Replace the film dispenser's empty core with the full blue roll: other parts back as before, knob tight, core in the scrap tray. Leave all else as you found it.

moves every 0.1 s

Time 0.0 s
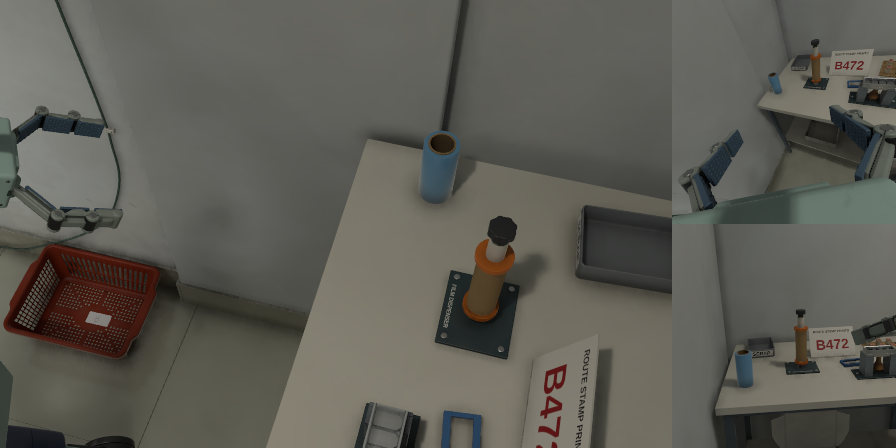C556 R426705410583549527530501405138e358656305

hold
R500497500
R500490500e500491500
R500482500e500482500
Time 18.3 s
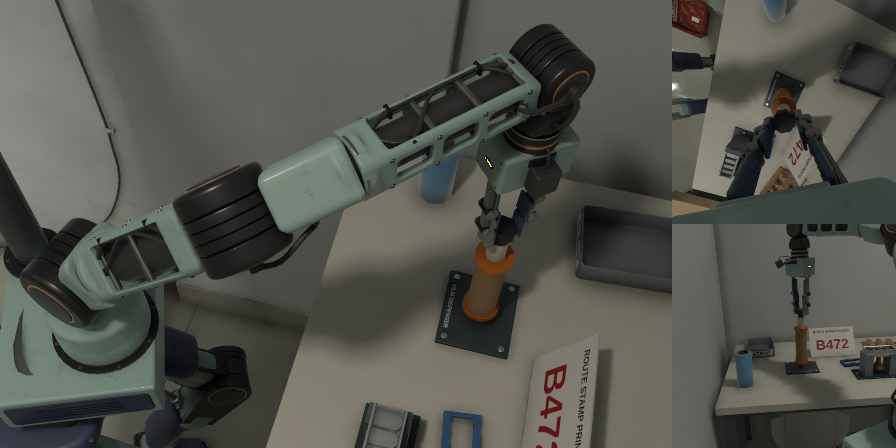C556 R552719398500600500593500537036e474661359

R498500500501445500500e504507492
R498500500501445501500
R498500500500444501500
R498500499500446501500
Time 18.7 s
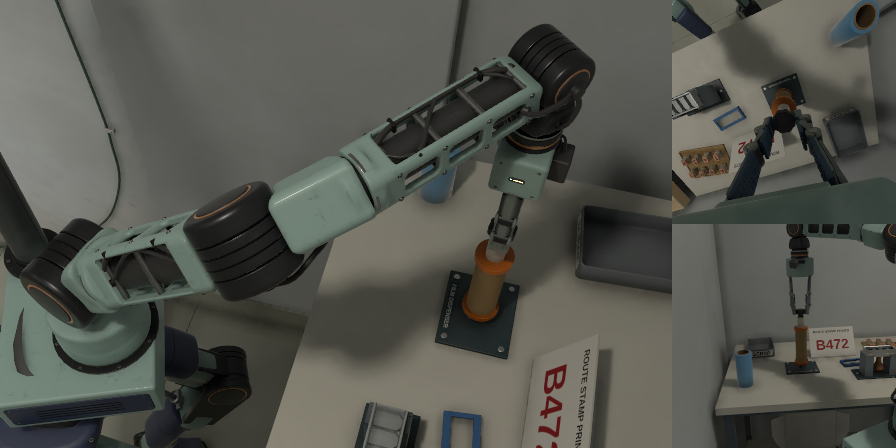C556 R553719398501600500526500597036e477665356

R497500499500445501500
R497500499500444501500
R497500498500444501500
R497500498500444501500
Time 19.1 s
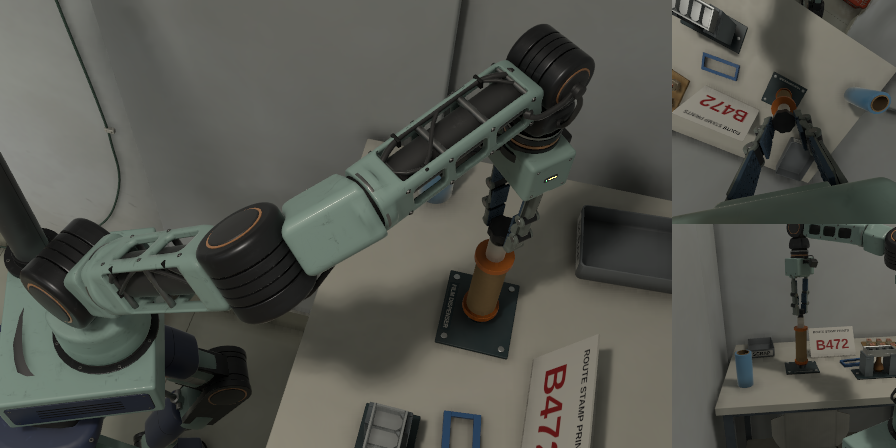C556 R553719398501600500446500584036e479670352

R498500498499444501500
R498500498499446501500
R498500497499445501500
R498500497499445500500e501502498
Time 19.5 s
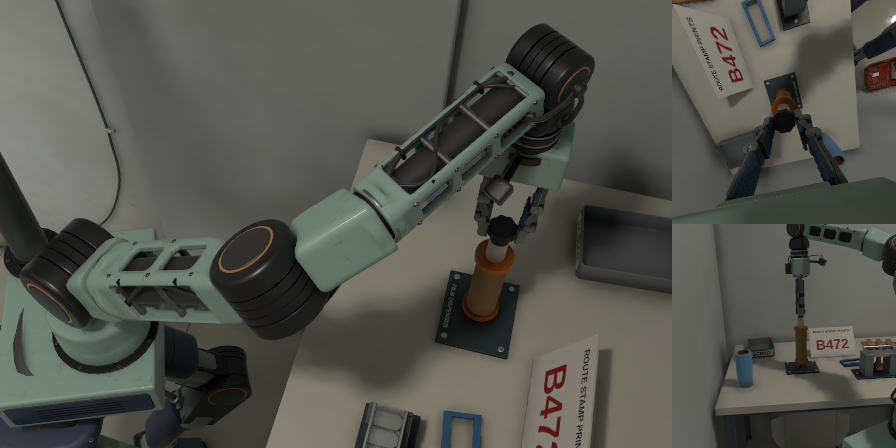C556 R552719399500600500401500517036e482674350

R499500497499444500500
R499500497499444500500e501502499
R500500497499444500500e498497501
R500500497499446500500
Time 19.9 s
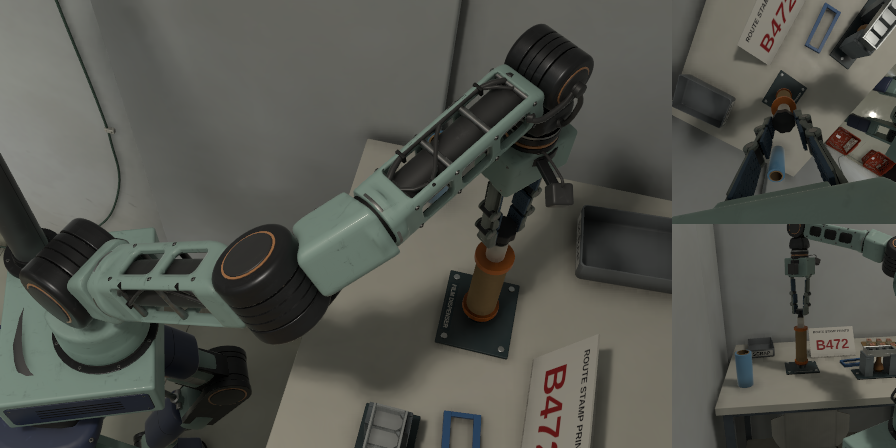C556 R552719398500600501422500437036e482675350

R500500497499445500500e499497501
R500500498499446500500
R501500498499444500500
R501500498500448500500
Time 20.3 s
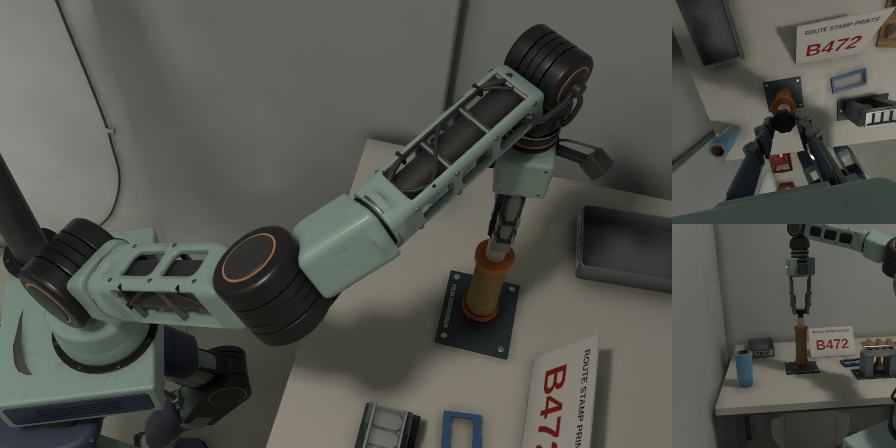C556 R552719398500600500494500400036e483676350

R501500498500468500500
R501500499
hold
hold
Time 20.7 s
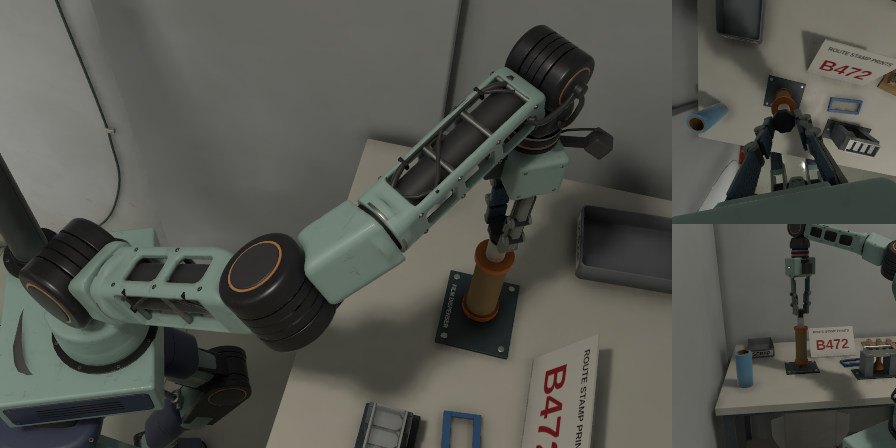C556 R552719398500600500523501403036e484678349

R501500499499510500510
R501500499499522500500
R500500499500537500500
R499500500500550500500
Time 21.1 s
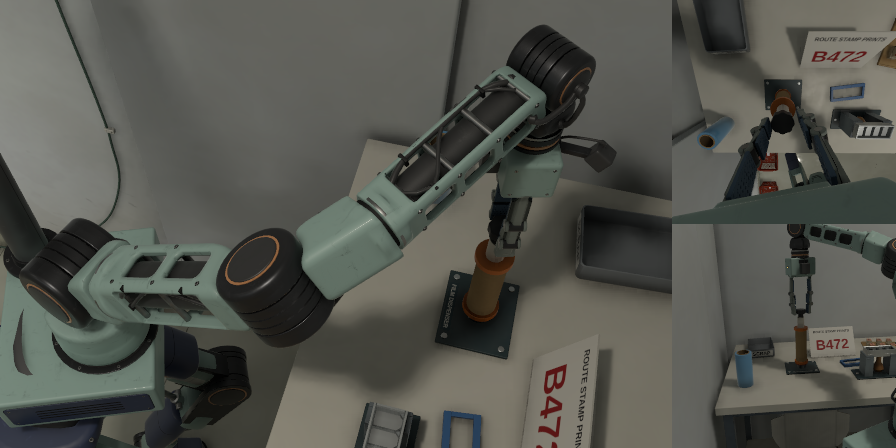C556 R552719398500600500491500400046e483676350

R500500500500554499500
R500500501500555499500
R500500500500556500500
R500500500500554500500
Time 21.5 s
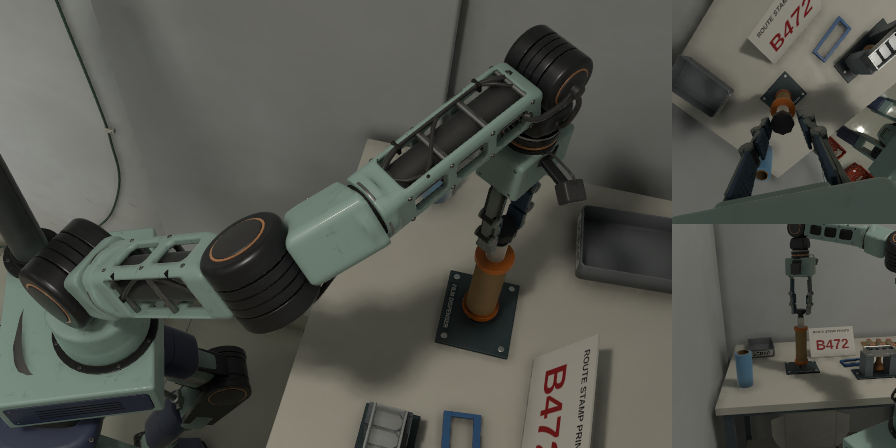C556 R552719398500600500421500439046e480671352

R500500500500556500500
R500500500500555500500
R500500500500555500500
R500500501500554500500
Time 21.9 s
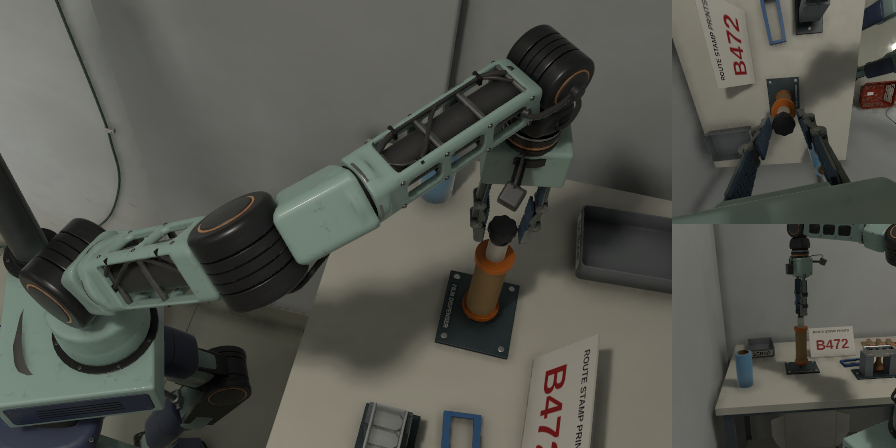C556 R552719398500600500402500518046e477666355

R500499500500555500500
R500500500500555500500
R500500500500556499500e491487510
R500500500500555499500
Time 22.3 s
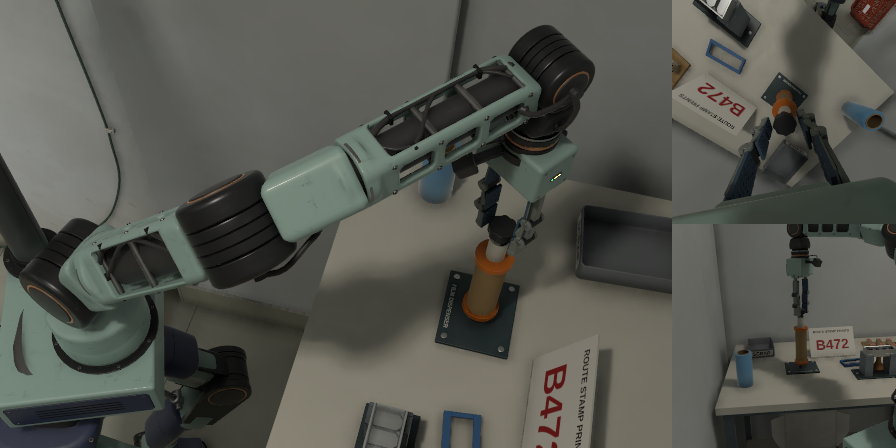C556 R552719398500600500448500586046e474661358

R500499500500554500500
R500500499500554500500
R500500500500556500500
R500500500500556500500e497496505
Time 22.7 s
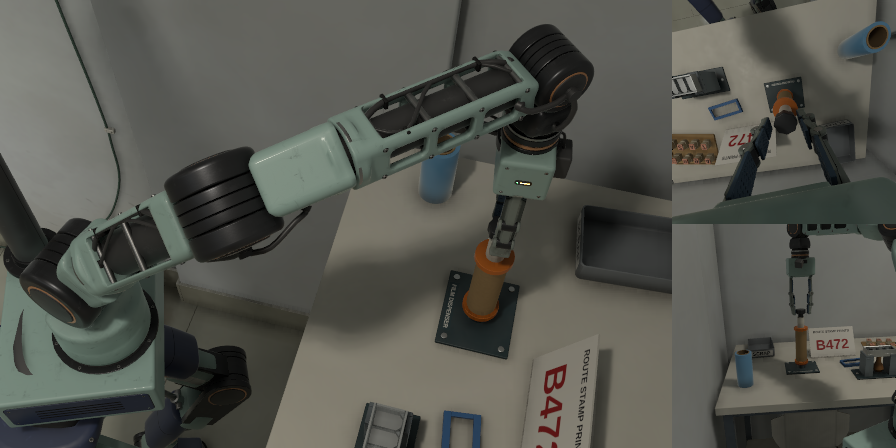C556 R552719398500600500528500596046e472658362

R501500500500555500500e499499501
R500500500500554500500e499499501
R499500500500555500500e499500499
R500500500500556499500e499500499
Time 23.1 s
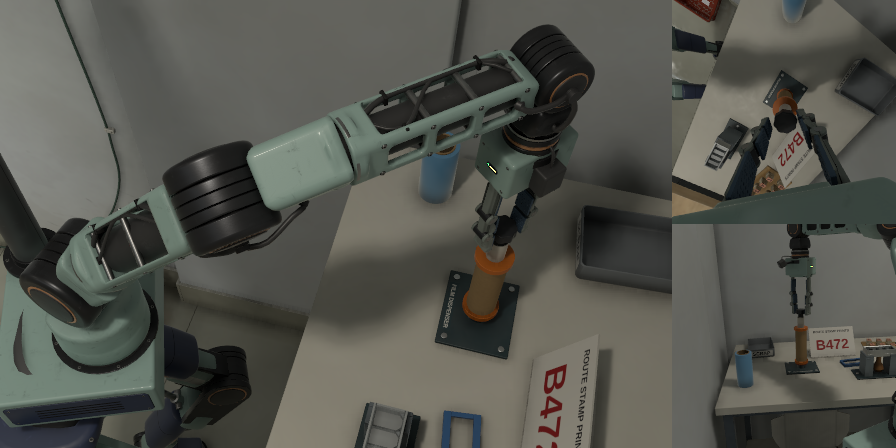C556 R552719398500600500590500544046e472657363

R500500500500555500500e500500499
R500500500500556500500e501501499
R500500500500556500500
R500500500500552500500
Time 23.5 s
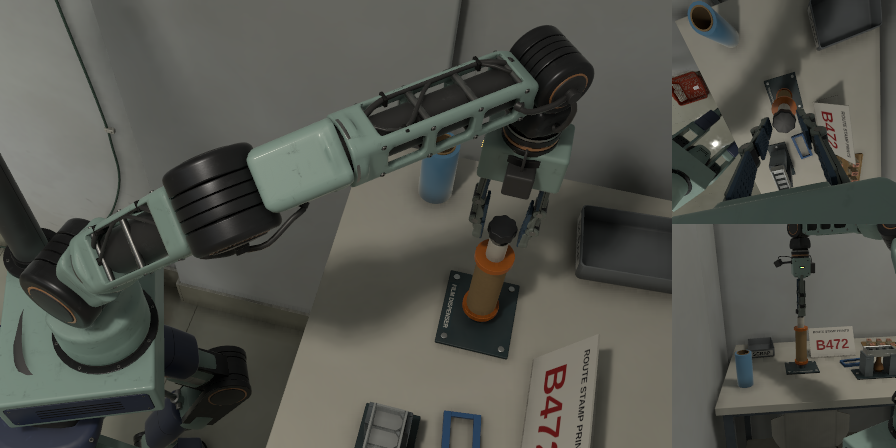C556 R552719398500600500592500462046e471657363

R500499501500542500500
R500500500500531500500
R500500499500526500500
R500501500499524500500e496494512
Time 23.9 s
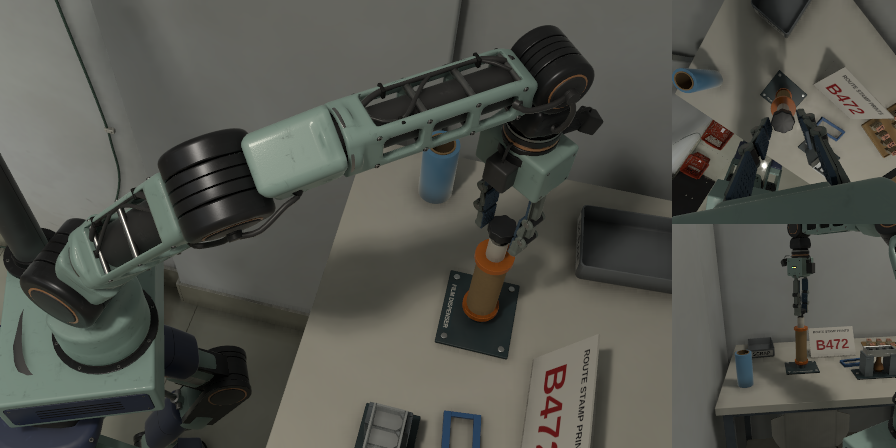C556 R552719398500600500560501420046e470656366

R500500500499518500500e494491518
R500499501500508500500
hold
hold
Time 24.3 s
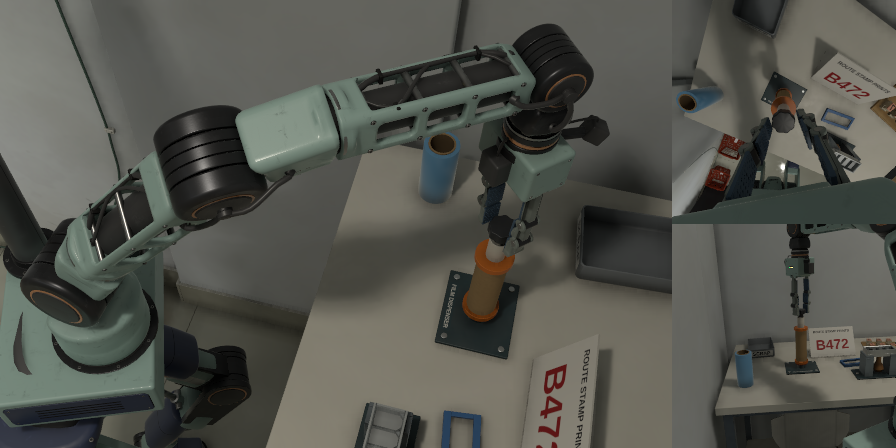C556 R552719398500600500546500411046e469653370

hold
R500500500500490500460e501502494
R500500500500478500460e504507485
R500500499500464500460
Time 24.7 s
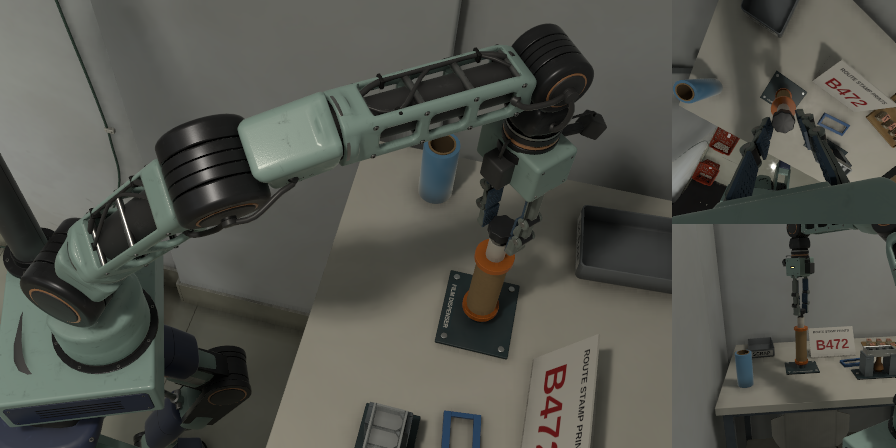C556 R552719398500600500560500420038e470655367

R500500499500452500462
R500500500500445500500
R500500500500444500500
R499500500501445500500
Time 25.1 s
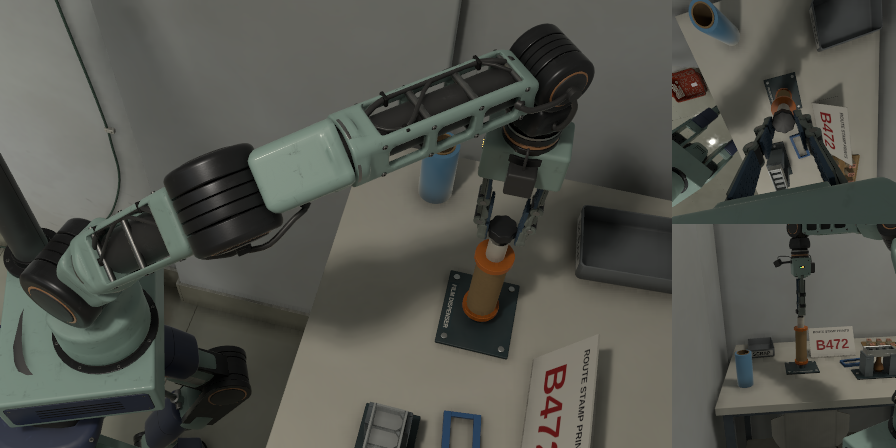C556 R552719398500600500599500485036e472658362

R499500500501445500500
R499500500500445500500
R498500500500444500500
R498500500500445501500e504507493
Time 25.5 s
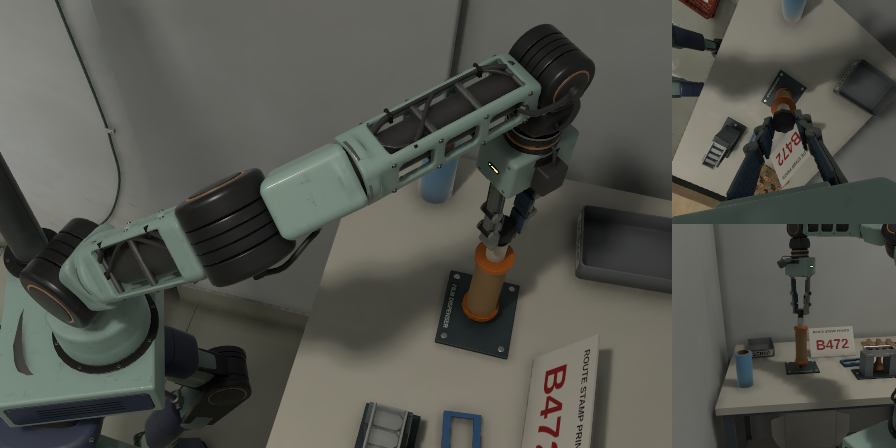C556 R552719398501600500584500554036e475662357

R497500500500444501500
R497500500500446501500
R497500499500445501500
R497500499500444501500
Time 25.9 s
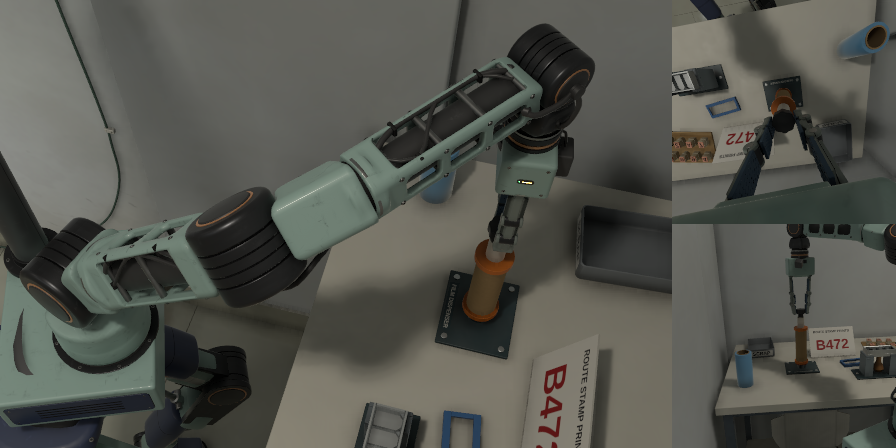C556 R553719398501600500505500600036e477666354

R497500499499444501500
R497500498499444501500
R497500498499446501500
R497500497499445501500
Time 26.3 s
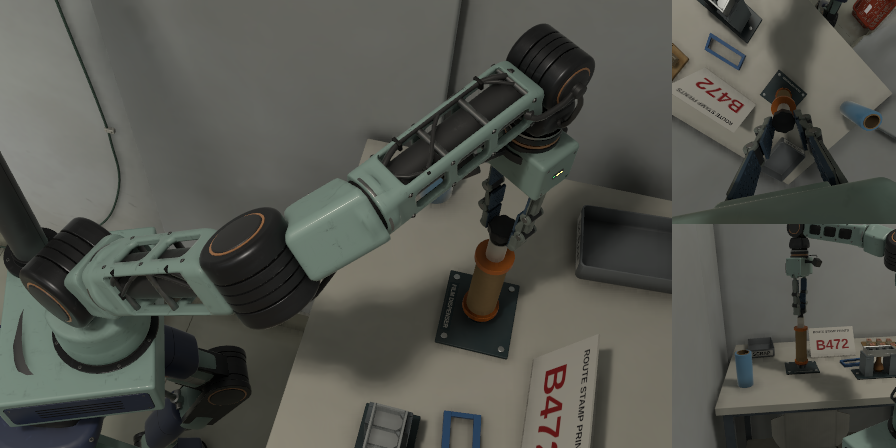C556 R553719399501600501429500571036e480671351

R497500497499445501500
R498500497499445500500
R498500497499446500500e501503499
R499500496499444500500
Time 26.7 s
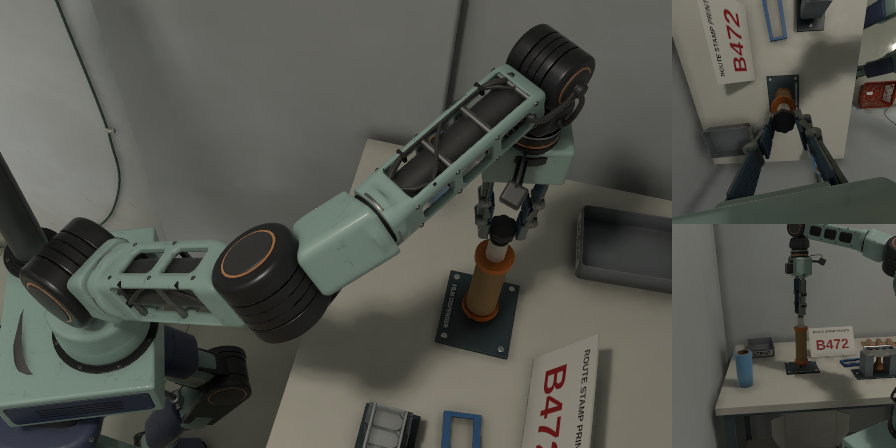C556 R552719399500600501400500496036e482674350

R499500496499444500500e499499500
R499500497499446500500e497494502
R500500497499445499500
R500500497499445499500e499499500
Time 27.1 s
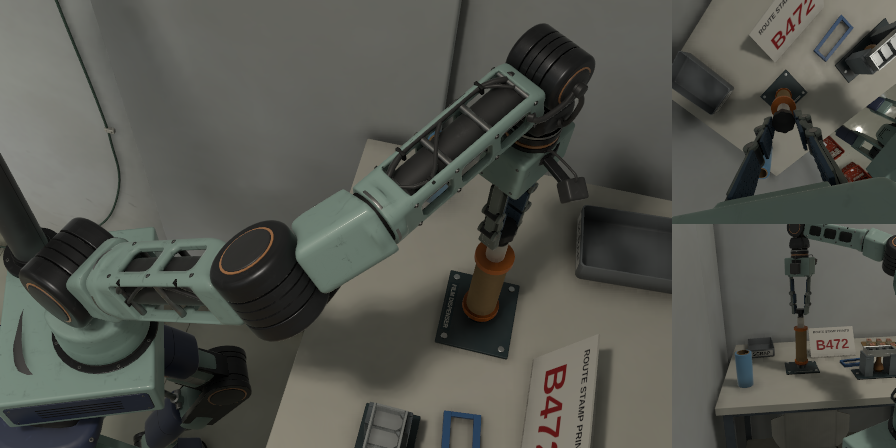C556 R552719398500600501436500423036e482674350

R501500497499444500500
R501500498500445500500
R501500498500450500500
R501500498500468499500
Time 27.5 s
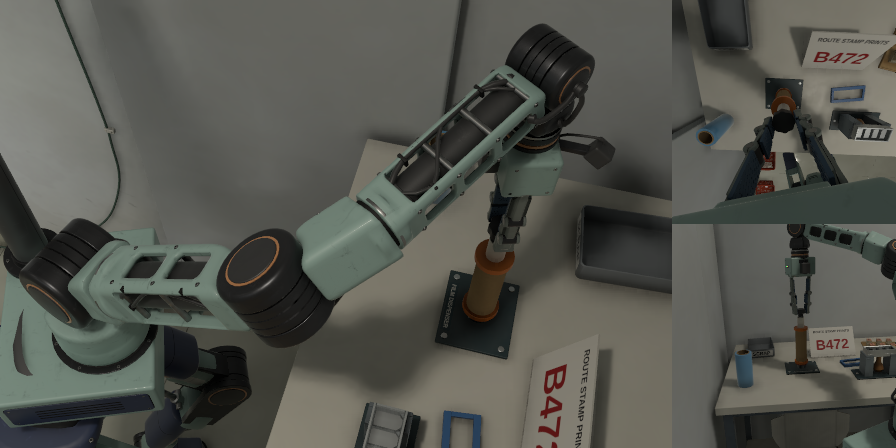C556 R552719398499600500513500401036e484677350

hold
R501500499
hold
R501500499500502500510
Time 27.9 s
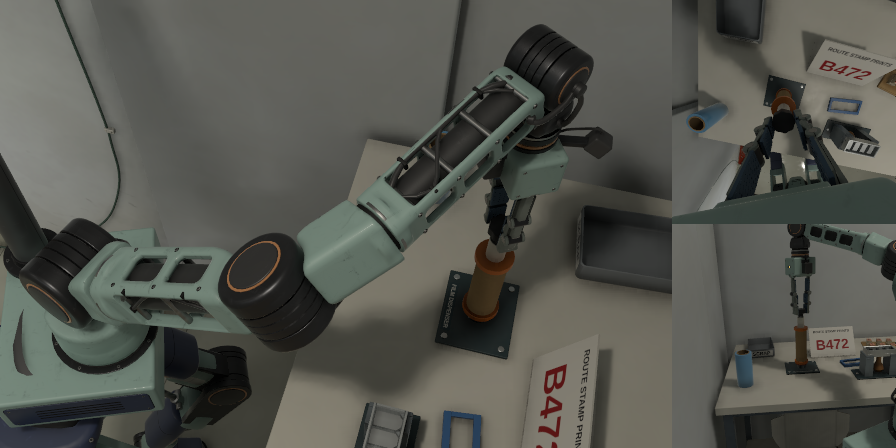C556 R552719398500600500523500403036e484677349

R501500499500510500500
R501500499500522500500
R500500501500537500500
R500500501500549500500
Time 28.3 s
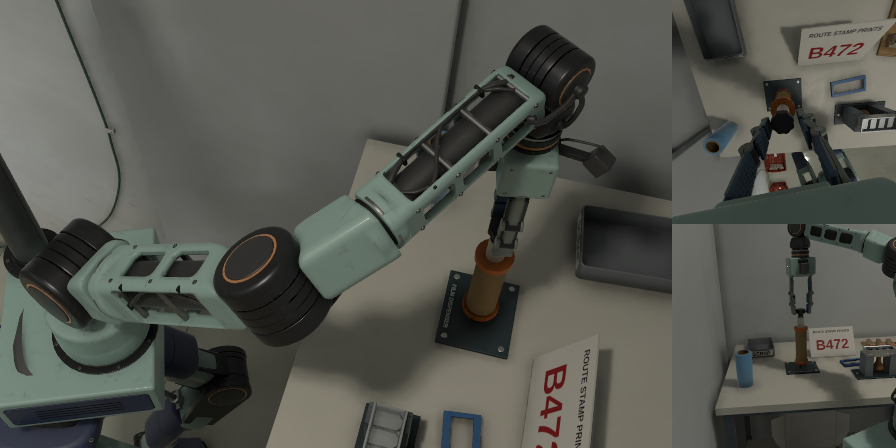C556 R552719398500600500481500402046e483676350

R500500500500554500500
R499500499500555500500
R500500500500555500500
R500500500500555500500
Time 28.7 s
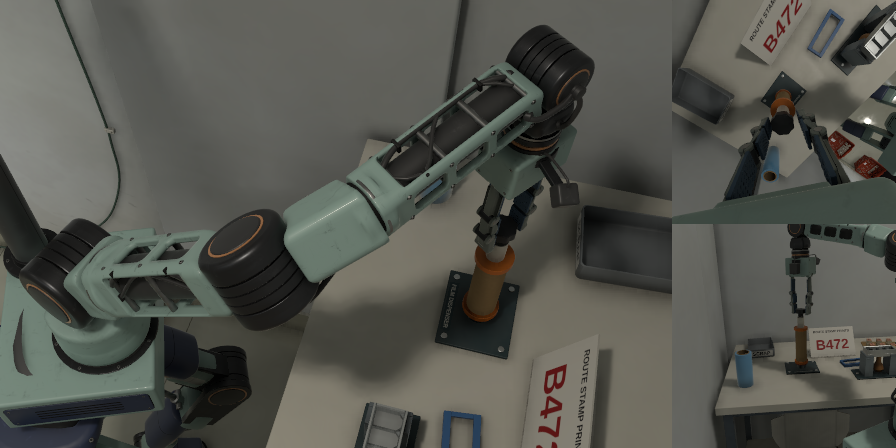C556 R552719398500600500420500440046e480671352

R500500501500555500500
R500499500500554500500
R500499500500554500500
R500500500500555500500
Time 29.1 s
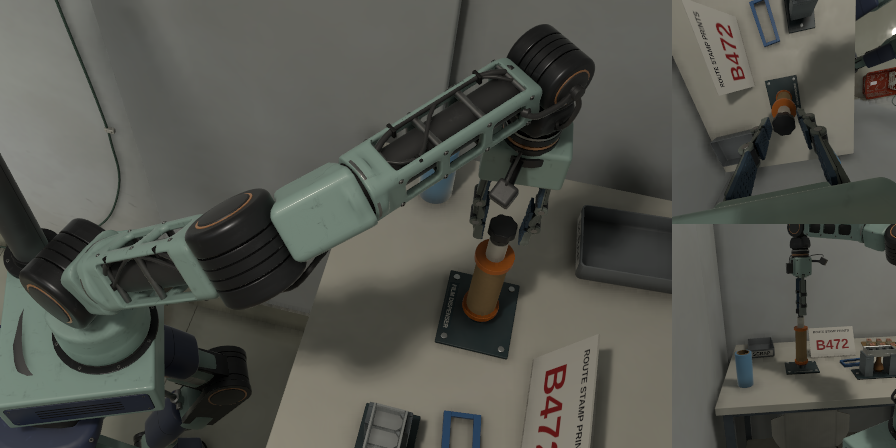C556 R552719398500600500404500529046e477666355

R500500501500554500500
R500500500500555500500
R500500500500556500500e492488510
R500500500500554500500
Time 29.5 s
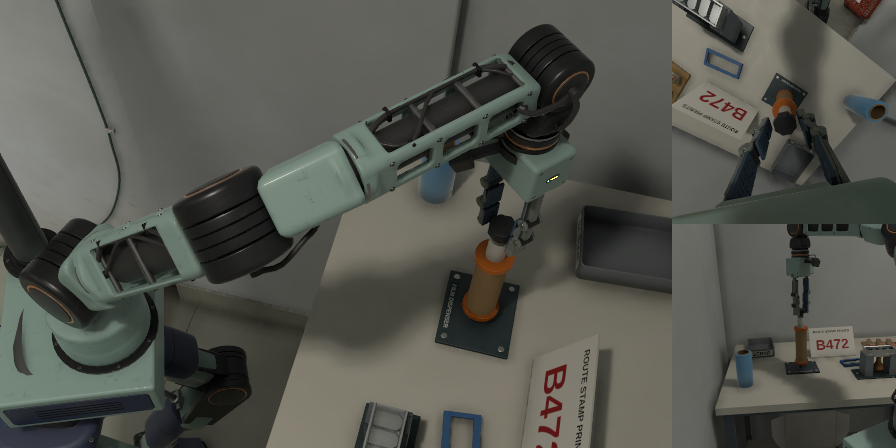C556 R552719398500600500457500590046e474661359

R500500500500555500500
R500500499500555500500
R500500500500555500500
R500500500500554500500e497496505
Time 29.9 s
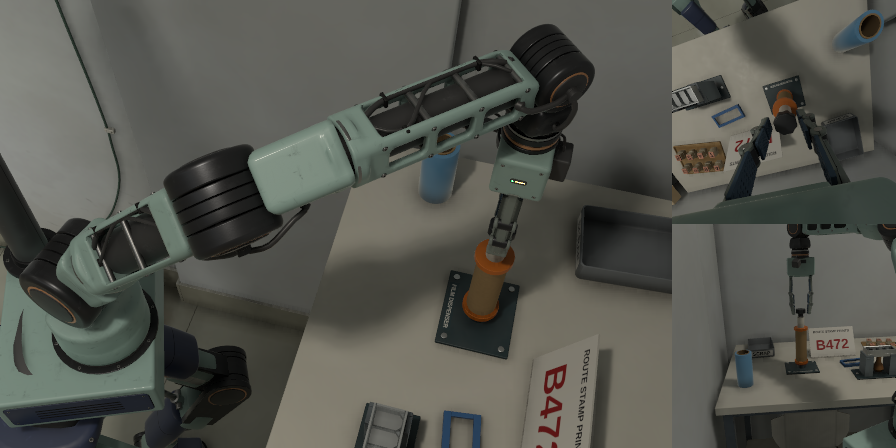C556 R552719398500600500538500593046e472658363

R500499500500554500500e499499501
R500500500500556500500e499499501
R500500500499555500500e500500499
R500500500499556500500
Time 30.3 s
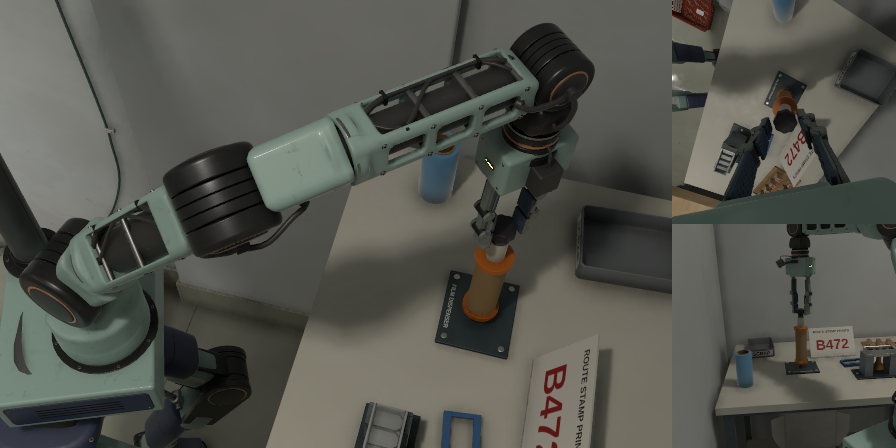C556 R552719398500600500594500534046e472657363

R500500500500555500500e499500500
R500500501500555499500
R500500499500556499500e499500499
R500499500500553500500
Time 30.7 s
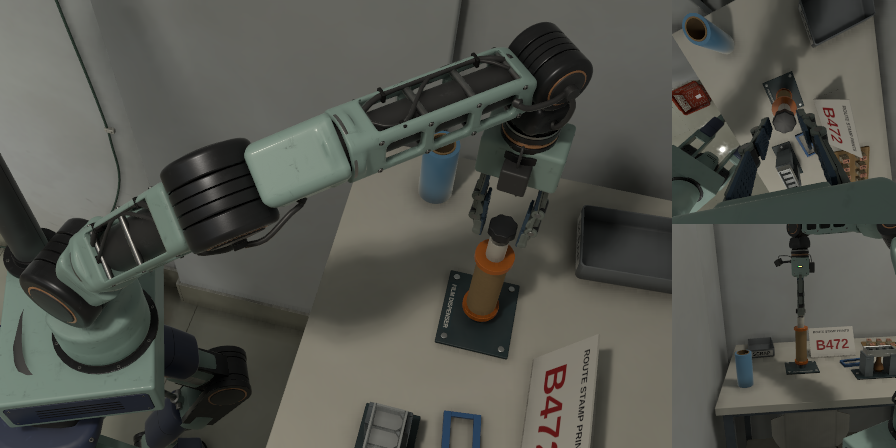C556 R552718398500600500589500454046e471657364

R500500499500542500500
R500500501500531500500
R500500500500525500500
R500501500500524500500e495493512
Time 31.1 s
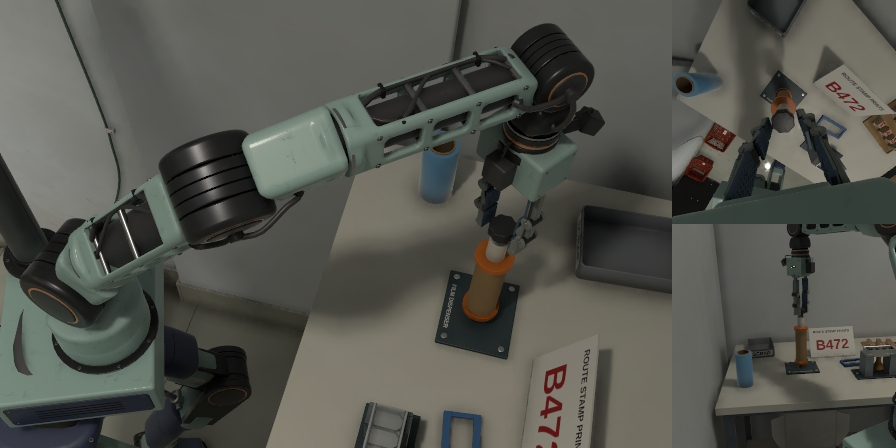C556 R552719398500600500557500418046e470656365

R500500500500519500500e492489519
R500499500500509500500
hold
hold
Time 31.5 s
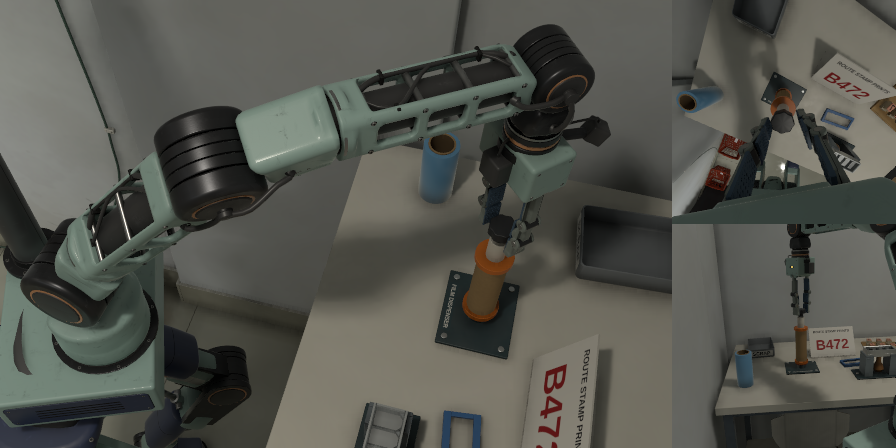C556 R552719398500600500546501411046e469653370

hold
hold
R499500500
hold
hold
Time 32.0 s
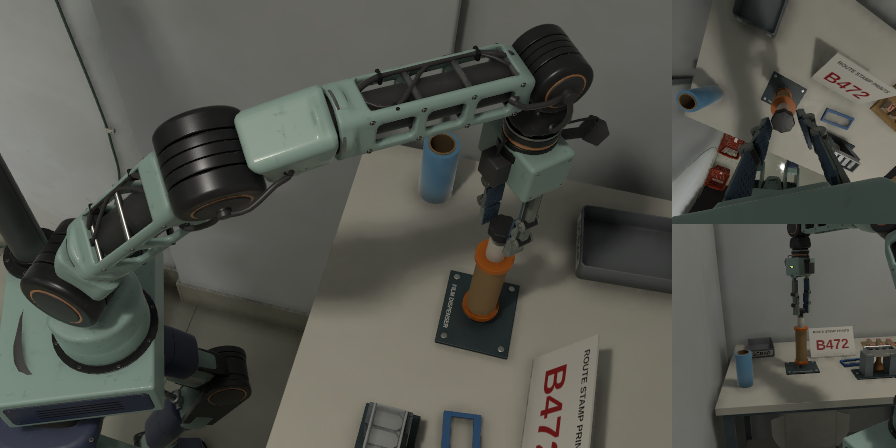C556 R552719398500600500547500411046e468653370

hold
R500500500500490500460e501503494
R500500500500478500460e505507486
R500500500500464500460e506509482
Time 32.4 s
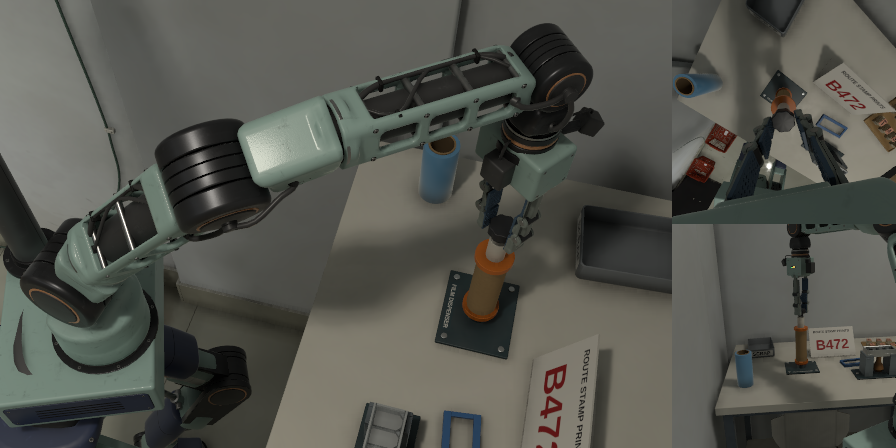C556 R552719398500600500565500424037e469654367

R500500500500451500462
R500500500500446500500
R500500501500446500500
R499500501501445500500
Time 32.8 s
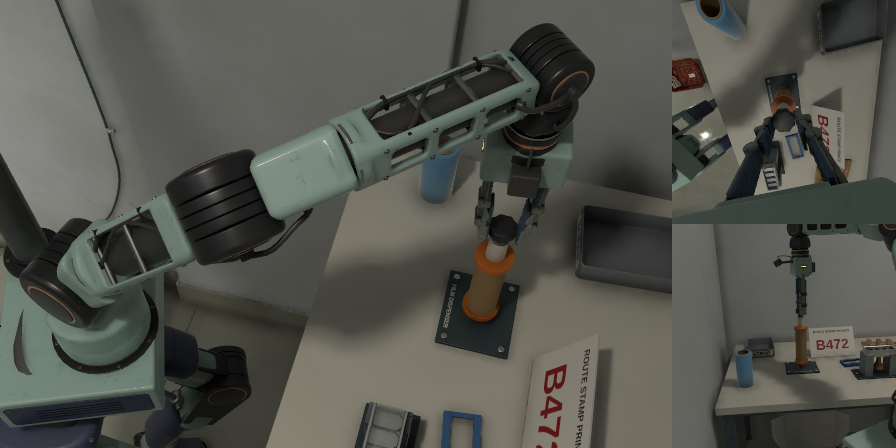C556 R552719397500600500600500494036e472658362

R498500501501444500500
R498500501500444500500
R497500501500444501500
R496500501500445501500e503506495
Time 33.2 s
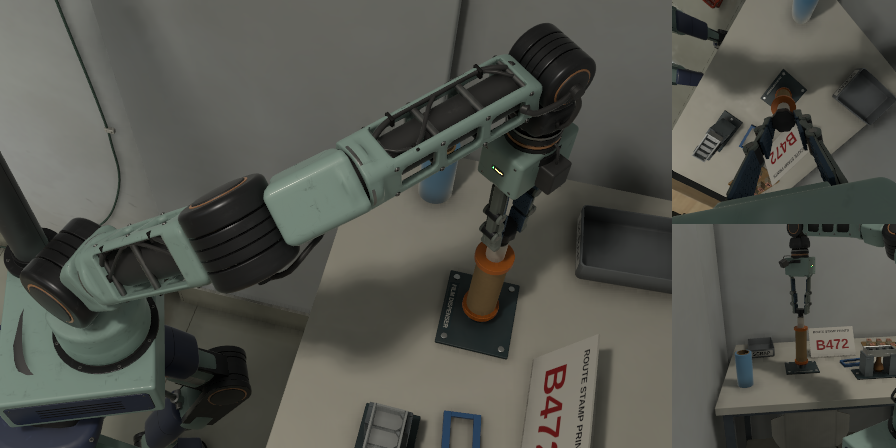C556 R553718398501600500570500571036e475663357

R496500501500445501500e502505495
R495500501500445501500
R495500500500444502500
R495500499500445502500
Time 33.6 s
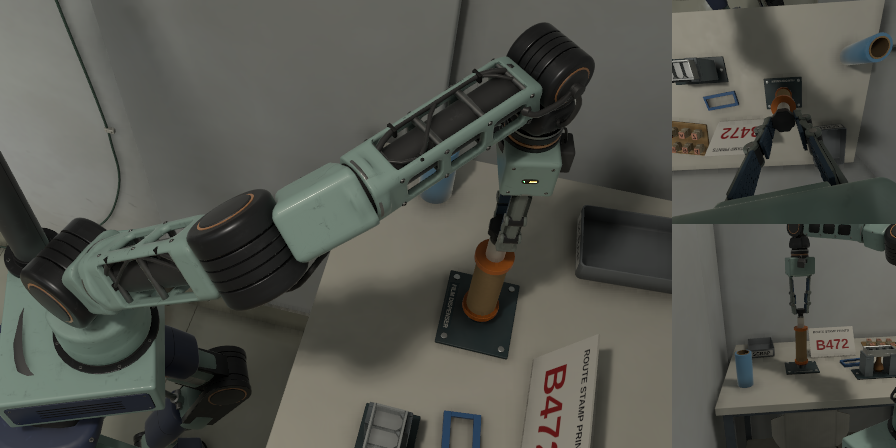C556 R553718398502600500495500600036e477666354

R495500499499444502500
R495500498499445502500
R495500497499445502500
R495500497499445501500
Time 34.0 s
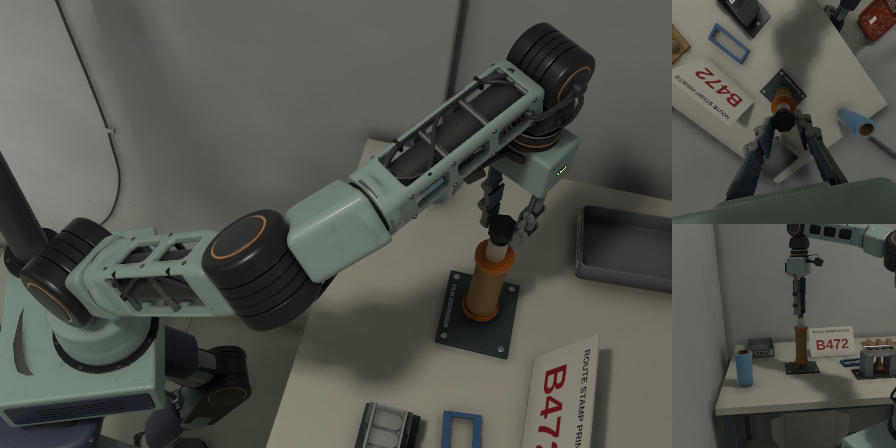C556 R553718399501600501422500562036e480671351

R495500496499446501500
R496500496498446501500e503505499
R497500496498445500500e501502500
R497500495498444500500e501502499
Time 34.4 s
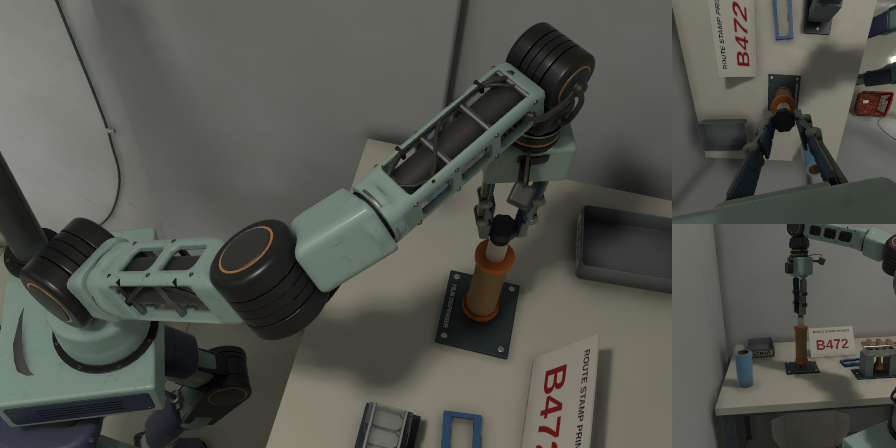C556 R552718399500600501401500484036e482674350

R498500495498444500500e500501499
R499500495499446500500e498497500
R499500495499446500500e498498500
R500500496499445499500e498498499
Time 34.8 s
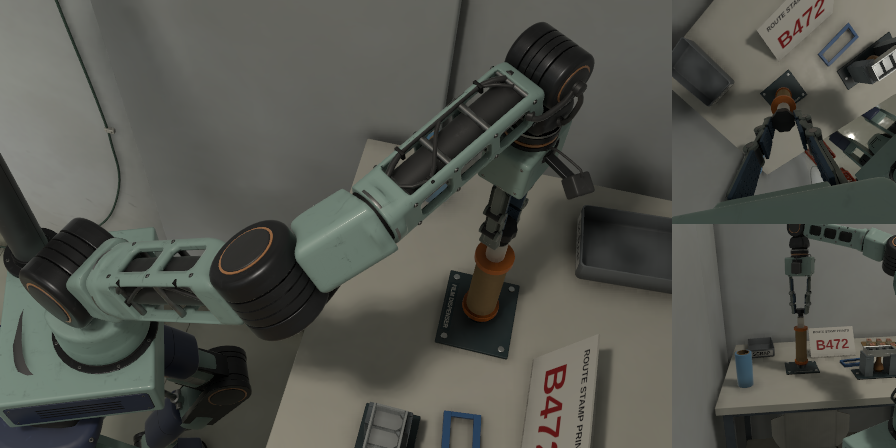C556 R551718399500600501446500416036e482674350

R500500496499445499500e501501499
R501500497499446500500
R501500497500448500500
R501500498500468499500
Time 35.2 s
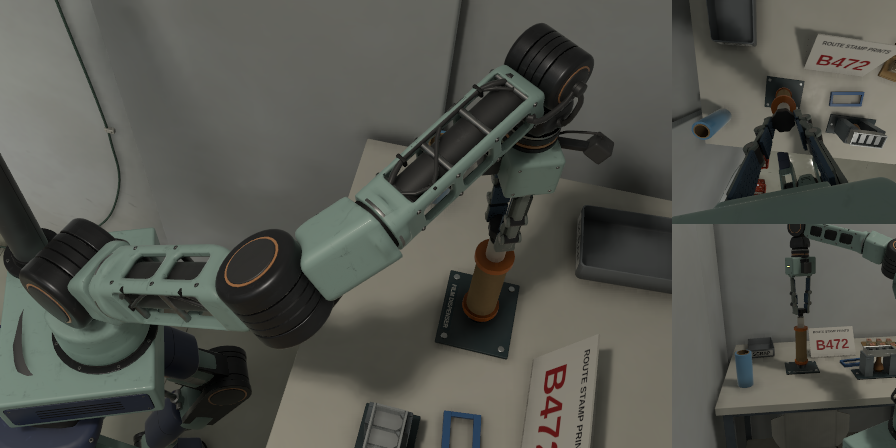C556 R551718398500600500519500402036e483676349

R501500499500488499500
hold
hold
R501500499500511500510
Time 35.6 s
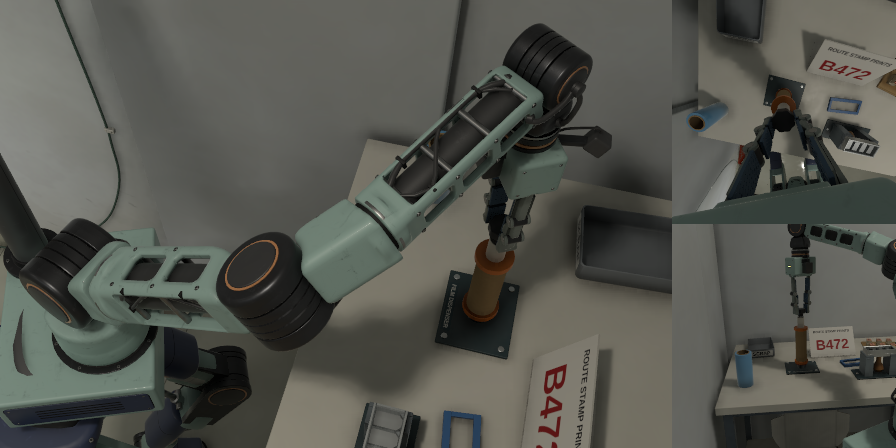C556 R551718398500600500522500402036e483677349

R501500499500523500500
R501500499500535500500
R500500500500544500500
R500500501500549500500
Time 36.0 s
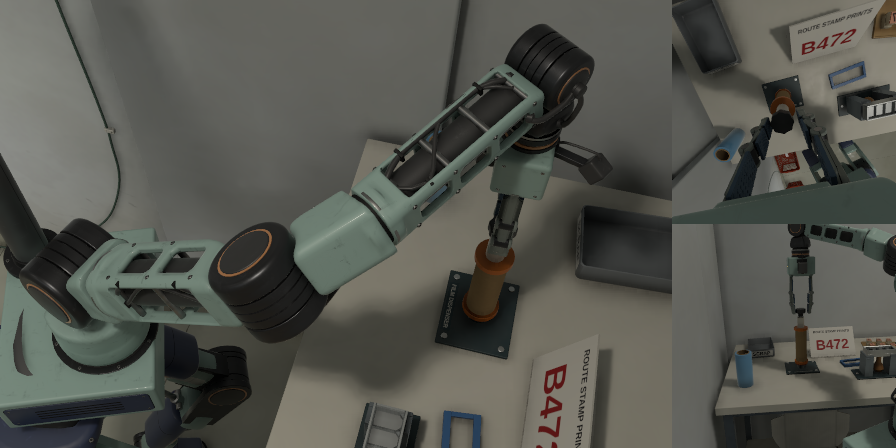C556 R552718398500600500466500406046e482674350

R500500500500550500500
R500500500500549500500
R500500500500550500500
R500500501500550500500
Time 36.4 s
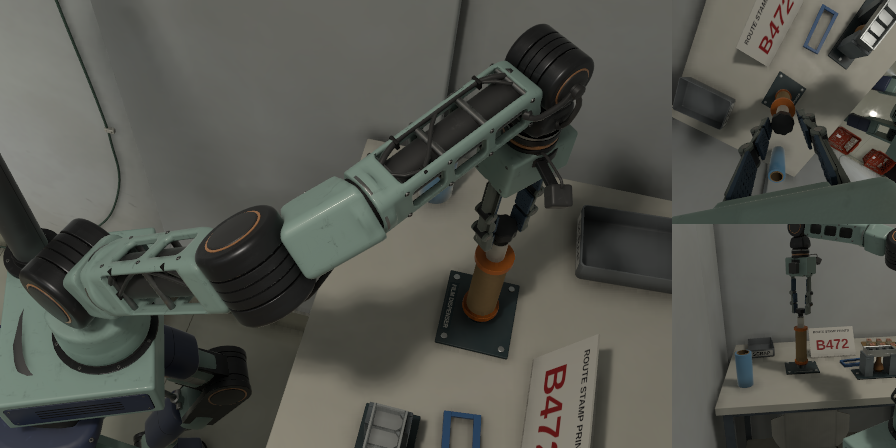C556 R552718398500600500411500455046e479669352

R500500500500549500500
R500500500500550500500
R500499500500550500500
R500500500500550500500
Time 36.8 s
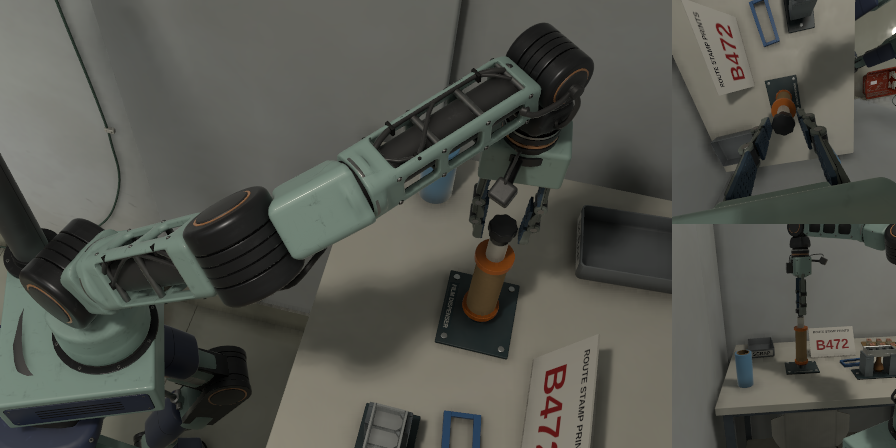C556 R552718398500600500404500528046e476665355

R500500500500549500500
R500500500500549500500
R500500500500549500500
R500500499500549500500
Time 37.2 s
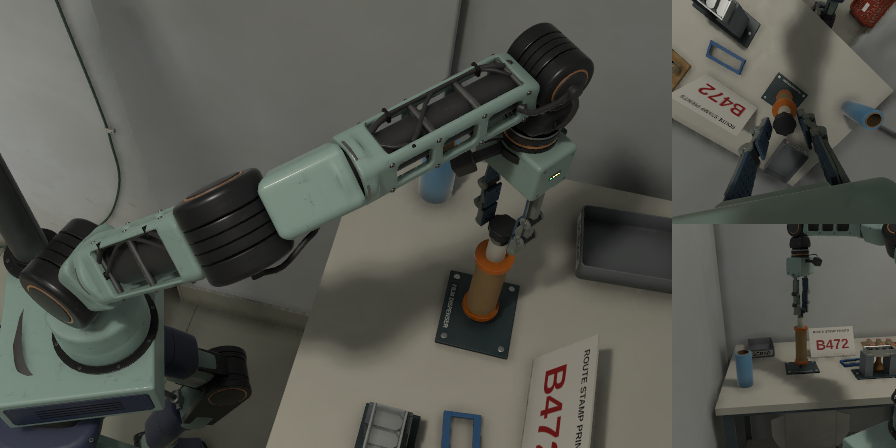C556 R552718398500600500448500586046e474662358

R500500500500547500500
R500499500500529500500
hold
R500500500500501500500
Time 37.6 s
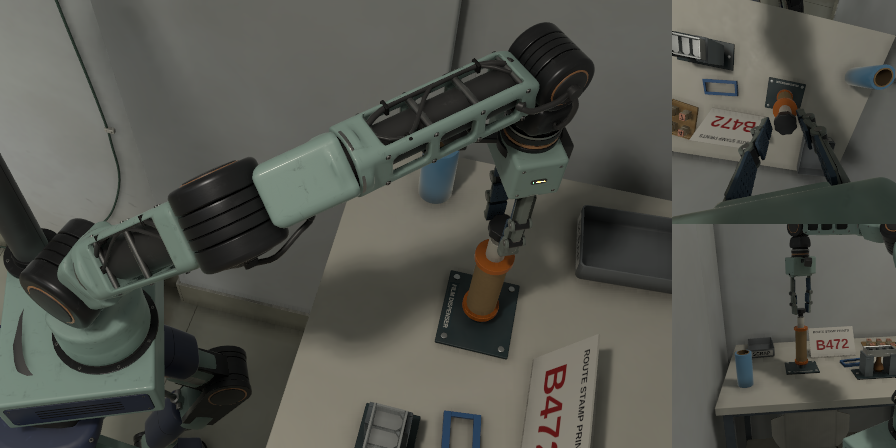C556 R552718398500600500481500598046e473660360

R500500500500500500500
hold
R500500500500498500460
R500500500500490500460
R500500500500479500460
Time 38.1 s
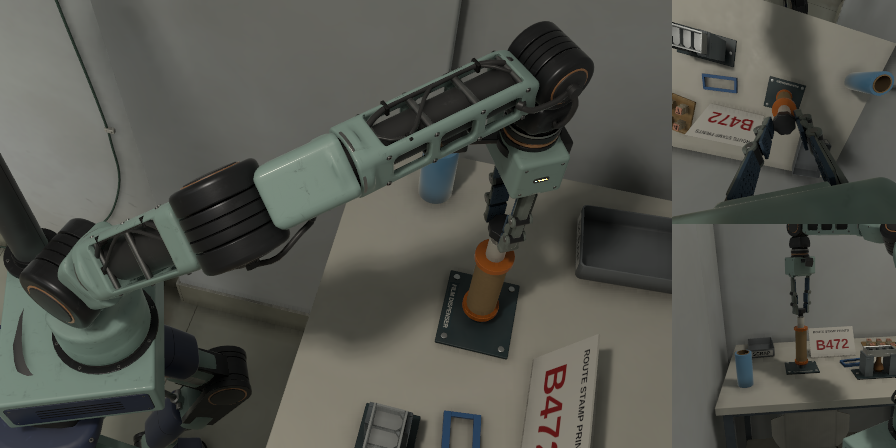C556 R552718398500600500471500596037e473660360

R500500499500465500490e502503495
R500500499500453500490
R500500499500449500490
R499500499500447500500
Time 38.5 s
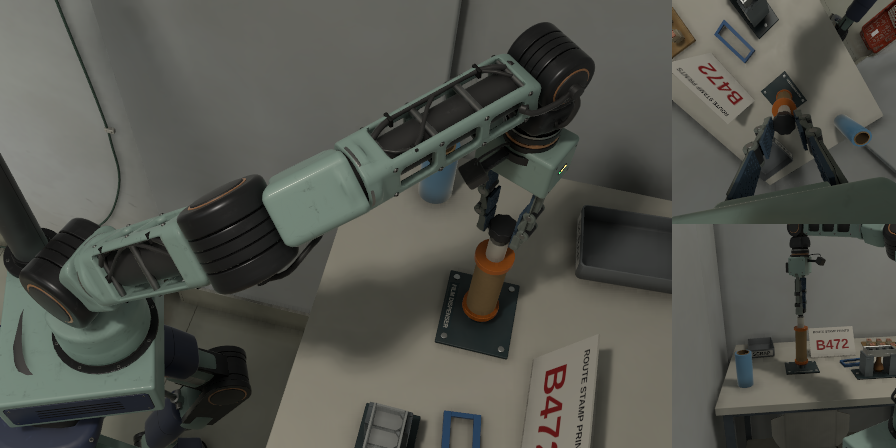C556 R552718398500600500416500554036e475663357

R499500500500447500500
R499500500500448500500
R499500500500447500500
R498500500500448500500
